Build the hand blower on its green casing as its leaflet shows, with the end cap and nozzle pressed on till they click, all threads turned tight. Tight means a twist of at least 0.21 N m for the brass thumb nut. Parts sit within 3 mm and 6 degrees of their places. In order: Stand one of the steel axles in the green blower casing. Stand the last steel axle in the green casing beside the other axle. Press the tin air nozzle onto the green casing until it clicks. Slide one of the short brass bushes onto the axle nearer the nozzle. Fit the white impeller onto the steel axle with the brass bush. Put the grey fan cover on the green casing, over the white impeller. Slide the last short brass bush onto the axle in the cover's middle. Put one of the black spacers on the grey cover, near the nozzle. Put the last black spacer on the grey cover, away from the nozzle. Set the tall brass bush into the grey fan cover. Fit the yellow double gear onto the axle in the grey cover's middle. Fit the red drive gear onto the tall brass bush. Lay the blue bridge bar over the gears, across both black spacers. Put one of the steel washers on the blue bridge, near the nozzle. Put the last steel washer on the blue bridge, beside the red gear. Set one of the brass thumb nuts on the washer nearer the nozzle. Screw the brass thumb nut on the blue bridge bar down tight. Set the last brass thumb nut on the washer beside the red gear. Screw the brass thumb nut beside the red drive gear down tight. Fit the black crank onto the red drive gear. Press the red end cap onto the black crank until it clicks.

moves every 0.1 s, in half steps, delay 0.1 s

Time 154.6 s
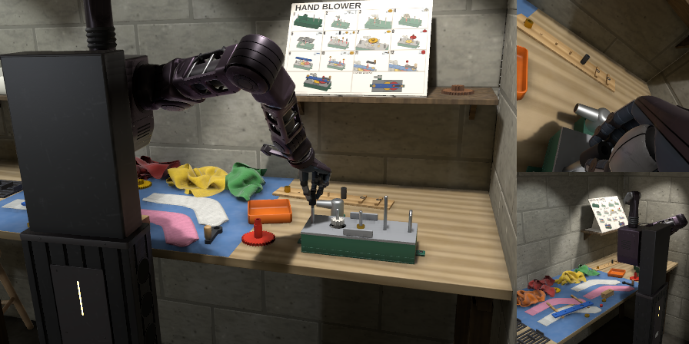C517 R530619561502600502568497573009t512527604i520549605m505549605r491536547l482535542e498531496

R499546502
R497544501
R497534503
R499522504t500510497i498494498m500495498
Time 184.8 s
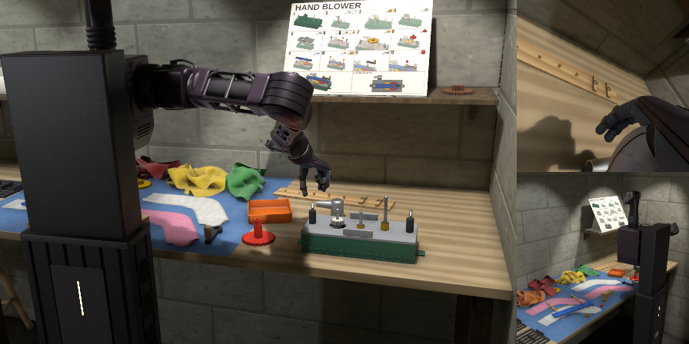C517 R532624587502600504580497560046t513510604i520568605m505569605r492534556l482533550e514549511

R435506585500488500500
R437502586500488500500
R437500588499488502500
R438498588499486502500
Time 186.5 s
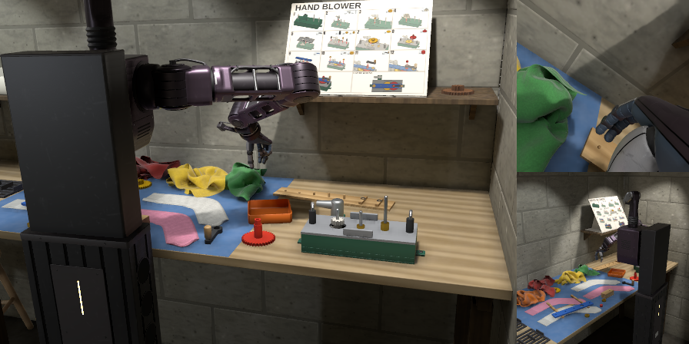C517 R495621646499600504552497585046t513510604i520568605m505569605r492534556l482533550e524551577

R499498497
R499498496
hold
R499500497
hold
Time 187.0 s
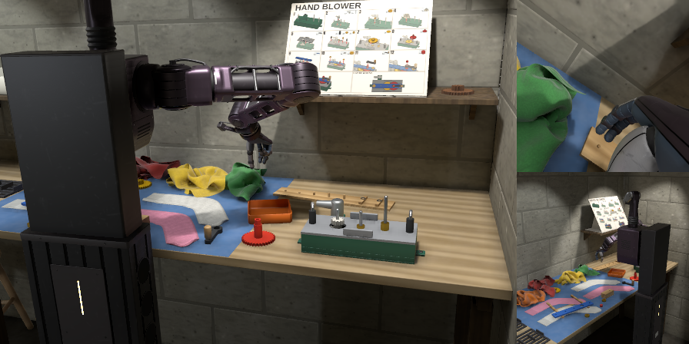C517 R495621645499600504552497585046t513510604i520568605m505569605r492534556l482533550e525551576

hold
B498502504
B491507516
B482515533
B473522549
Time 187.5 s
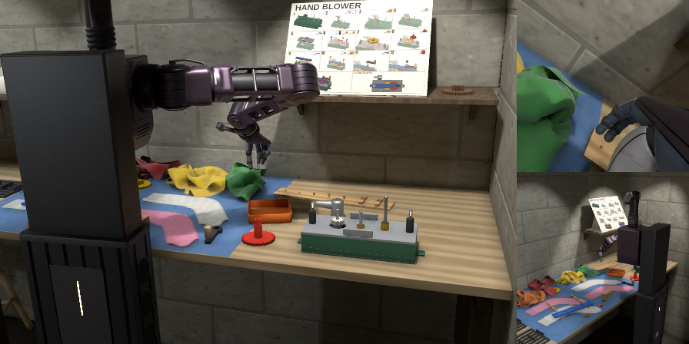C517 R494621646499600504552497586046t513510604i520568605m505569605r492534556l482533550e522551577

B467526559
B465527563
B468525558
B475521546
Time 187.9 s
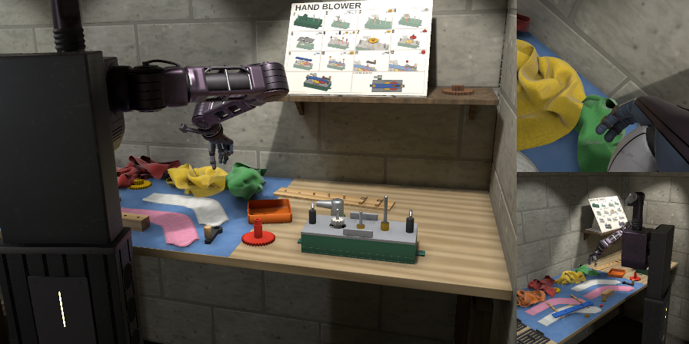C517 R460621648499600504535497593046t513510604i520568605m505569605r492534556l482533550e502551586

B483514531
B493506514
hold
hold
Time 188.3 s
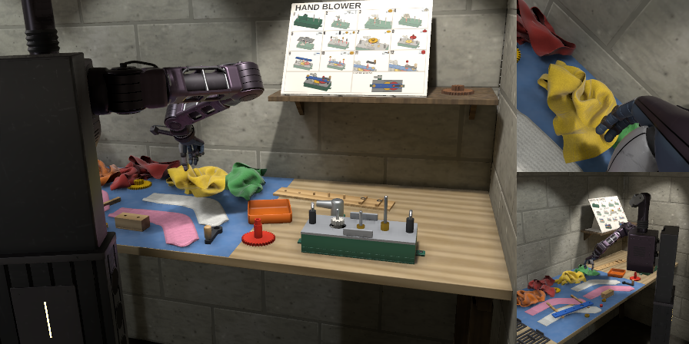C517 R442620646498600504526497597046t513510604i520568605m505569605r492534556l482533550e490551589

hold
hold
hold
R498498499
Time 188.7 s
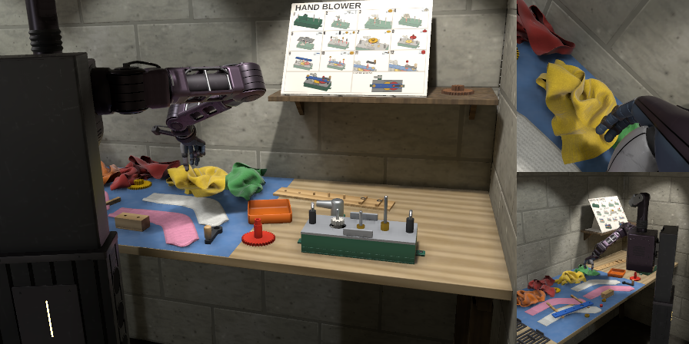C517 R443621647498600504526497596046t513510604i520568605m505569605r492534556l482533550e490551589

hold
hold
hold
R476508513499496502500
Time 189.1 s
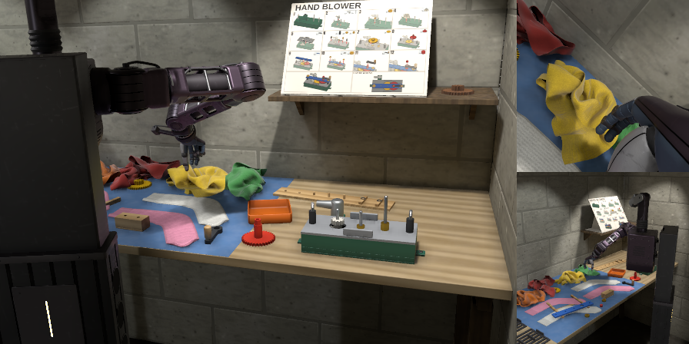C517 R443621647498600504526497596046t513510604i520568605m505569605r492534556l482533550e490551589

R454520528501494504500
R435530540500490506500
R423536549499484508500
R417538553499480508500e440522559
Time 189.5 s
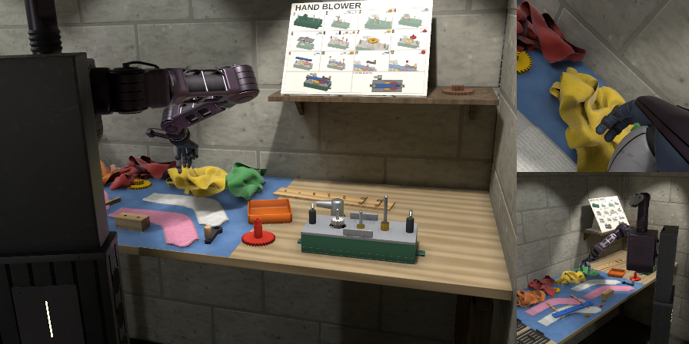C517 R436624651496600504523498597046t513510604i520568605m505569605r492534556l482533550e485553596

R415538552499480508500e435520557
R415536554499480508500e432522552
R414534556501480509500e427524548
R418532558499482508500
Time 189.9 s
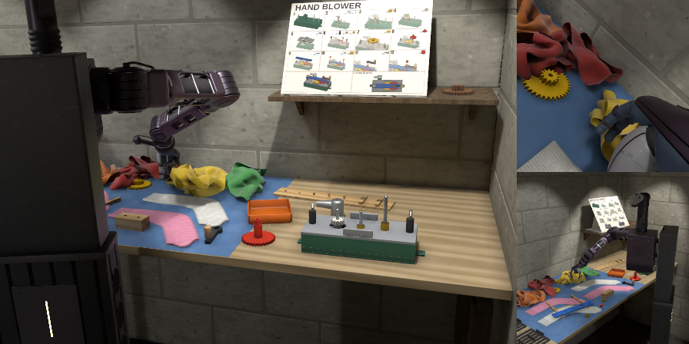C517 R416633664489599500507500600046t513510604i520568605m505569605r492534556l482533550e471558609

R422528557499486508500
R436522547499490508500
R454516532500494506500
R477506517
